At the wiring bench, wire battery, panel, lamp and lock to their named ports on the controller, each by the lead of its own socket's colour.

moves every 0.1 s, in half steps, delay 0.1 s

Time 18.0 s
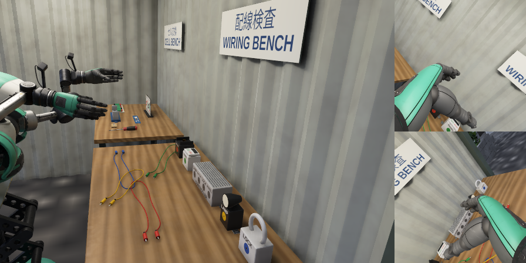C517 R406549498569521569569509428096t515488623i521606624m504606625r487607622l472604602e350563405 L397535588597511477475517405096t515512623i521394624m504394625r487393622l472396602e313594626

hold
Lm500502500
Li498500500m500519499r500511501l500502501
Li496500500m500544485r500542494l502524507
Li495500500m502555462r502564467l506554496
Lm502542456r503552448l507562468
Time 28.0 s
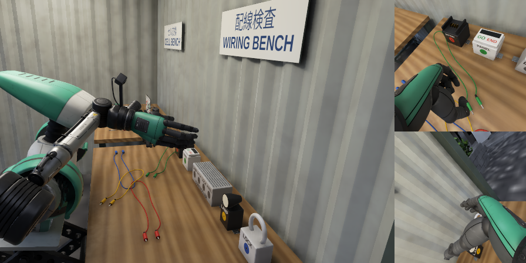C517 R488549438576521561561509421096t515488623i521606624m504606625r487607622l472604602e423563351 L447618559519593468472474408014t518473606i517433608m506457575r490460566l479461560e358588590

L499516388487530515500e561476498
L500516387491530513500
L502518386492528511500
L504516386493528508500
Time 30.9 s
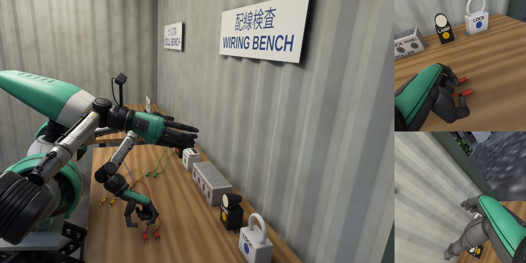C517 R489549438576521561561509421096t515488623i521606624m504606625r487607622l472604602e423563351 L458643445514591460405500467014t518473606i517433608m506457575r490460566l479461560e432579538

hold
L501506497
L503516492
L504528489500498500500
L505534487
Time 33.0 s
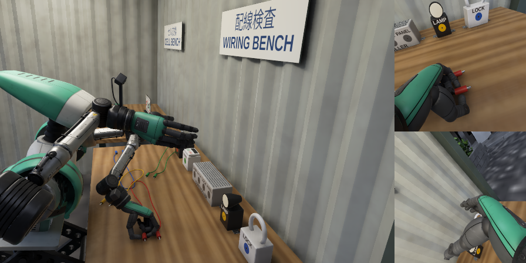C517 R488549438576521561561509421096t515488623i521606624m504606625r487607622l472604602e423563351 L460652442515591460406500466007t518470606i518438608m506457574r490460566l479461560e434584534

Lt499497500i500505500
Lt500497500i501505500
Lt500498499i501503499
Lt500493497i501507496m500500497r500500498l500499498
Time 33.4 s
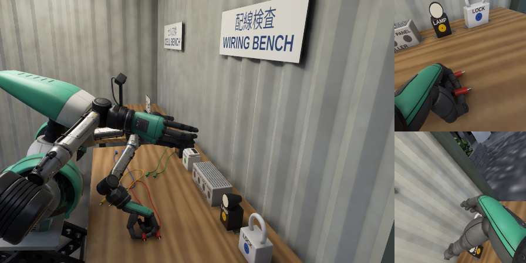C517 R488549438576521561561509421096t515488623i521606624m504606625r487607622l472604602e423563351 L460652442515591460406500465003t518468606i519442608m506457574r490460566l479461560e434584534

Lt501488494i502511493r500500497l501500497
Lt500487494i502512493m500500497r500500497l501500497
Lm500500497r500500497l501500497
Lm500500497r500500497
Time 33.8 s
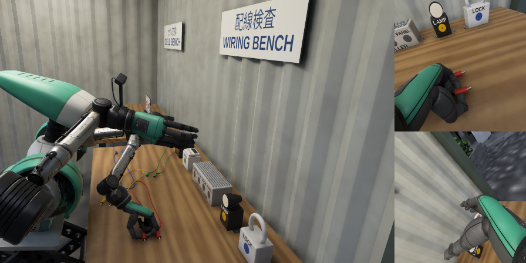C517 R488549438576521561561509421096t515488623i521606624m504606625r487607622l472604602e423563351 L460653442515591460406500466001t518466605i519443607m506457572r490460564l479461557e434584534

L500496500m500500497r500500497l500500498
L498486501500496500500m500500497r500500497l500500498
L499468503500488500500t500490495i501511495m500500497l500500498
L502450514500478500500t500494497i500507497m500500497r500499497l500499498
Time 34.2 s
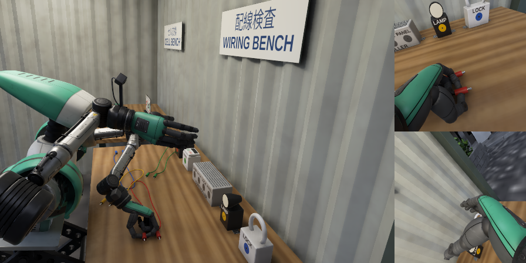C517 R489549438576521561561509421096t515488623i521606624m504606625r487607622l472604602e423563351 L460652442515591461406500465001t518466606i520443607m506457568r490460560l479461554e434584534

L505436531500468500500t500495498i500506498m500500497l500499498
L509434553500460500500
L514438573500456500500t501493497i502508496m500499498r499499499l500499499
L519450588501452502500t501492496i502509495l500499499
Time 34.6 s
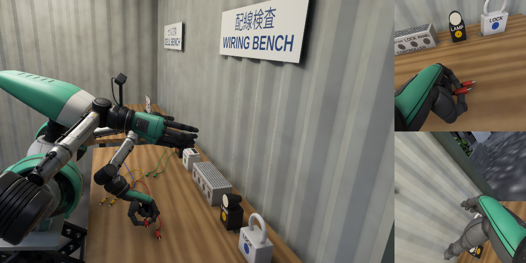C517 R488549438576521561561509421096t515488623i521606624m504606625r487607622l472604602e423563351 L461640448523591464415500447001t517466606i518443608m506457564r490459557l479460552e433580534

L523464595501452502500t501491495i502510494m500499499r500499499
L523476597501452502500t502489495i502511494r500499499
L525484601503452501500t502488494i502512493e478474539
L526490603502452499500t502487493r500498499e474462534
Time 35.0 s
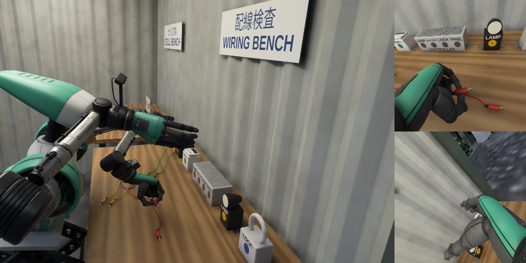C517 R488549438576521561561509421096t515488623i521606624m504606625r487607622l472604602e423563351 L466633467532591473436499423002t517466606i520443608m506455563r490458556l478459551e430576543

L528496602502452499500i499512493e472454531
L529500599500452500500e471454522
L529504599501452502500e474460519
L530510598501452502500e483486517
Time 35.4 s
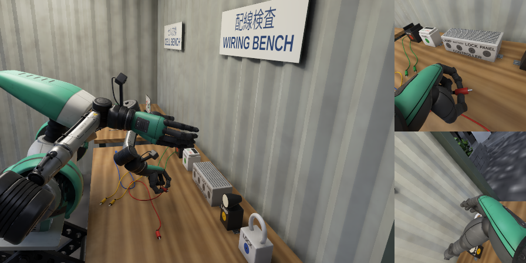C517 R489549438576521561561509421096t515488623i521606624m504606625r487607622l472604602e423562351 L472631487539591485465500406001t517466606i522444608m506455563r490457556l478459551e424568549

L534512597501452502500e485488516
L536520596501452502500t503489494i499510495e490492511
L539522592500454500500t503493496i498507497e497504508
L539528583500456500500t502491495i498508496e505518506
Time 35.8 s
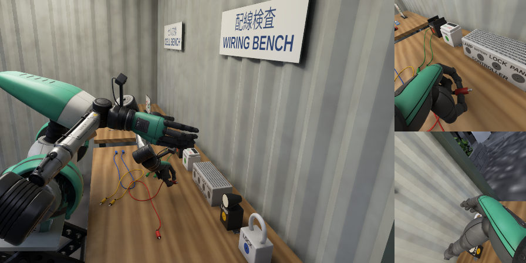C517 R489549438576522561561509421096t515488623i521606624m504606625r487607622l472604602e423563351 L479634507540591499497500400001t517466607i522444608m506455563r490457556l478459551e421565552

L538534573500460500500t502492496i499507497
L536532554502466499500t501491495i501508496
L530528532502474499500t501494497i501505497
L520518515500484500500t500493497i501506497
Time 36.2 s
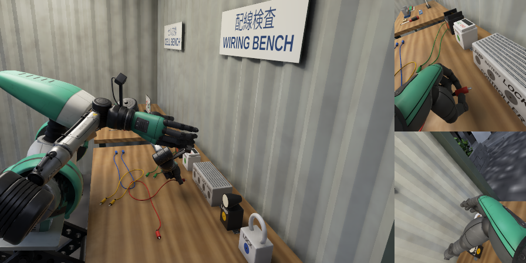C517 R488549438576521561561509421096t515488623i521606624m504606625r487607622l472604602e423563351 L486641523539591510525500403002t519466607i518443609m506455563r490457556l478459551e423570553

L510508507500494500500t500494497
hold
hold
hold
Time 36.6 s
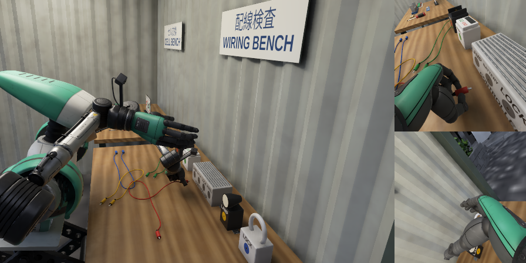C517 R489549438576521561561509421096t515488623i521606624m504606625r487607622l472604602e423563351 L489643525538592513532500405002t519466607i518443609m506455563r490457556l478459551e425572551

hold
hold
L520502510499496503500
L540504519500492504500
L550504521500492504500
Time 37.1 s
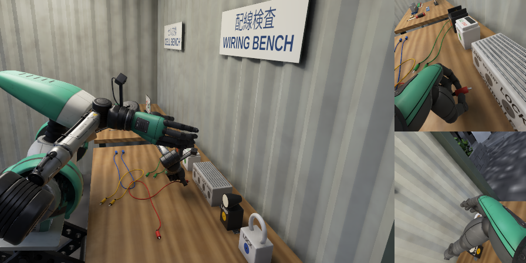C517 R488549438576521561561509421096t515488623i521606624m504606625r487607622l472604602e423563351 L490643525538592513533500405002t519466606i518443609m506455563r490457556l478459551e425572551

L541502516499494503500t500493496i501507496
L525500511t500491495i502509495
Lt500493496i502507496
Lt500494497i501506497
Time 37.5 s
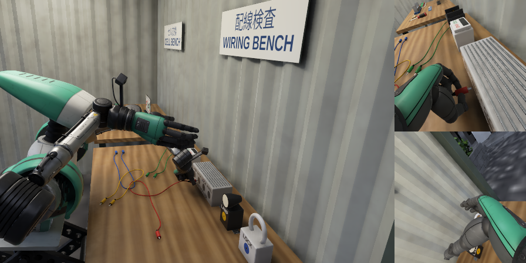C517 R489549438576522561561509421096t515488623i521606624m504606625r487607622l472604602e423563351 L498644529535593514537501407002t518466606i518443608m506455563r490457556l478459551e428575547

hold
hold
L501500502
L504500503
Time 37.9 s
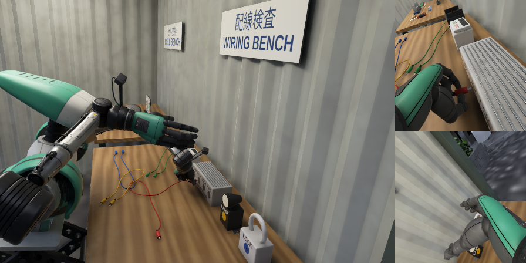C517 R488549438576521561561509421096t515488623i521606624m504606625r487607622l472604602e423563351 L498644529535593514537500407002t518466606i518443608m506455563r490457556l478459551e428575547

L506500504
L508500503
L511500504
L511500504
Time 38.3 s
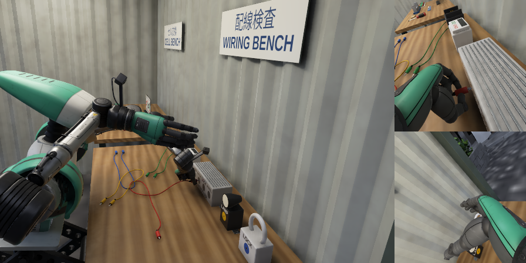C517 R488549438576521561561509421096t515488623i521606624m504606625r487607622l472604602e423563351 L499644530535593514537500407002t518466606i518443608m506455563r490457556l478459551e428576547

L508500503
Lt501493497i502508496
Lt501492496i502509495
Lt501491495i502510494
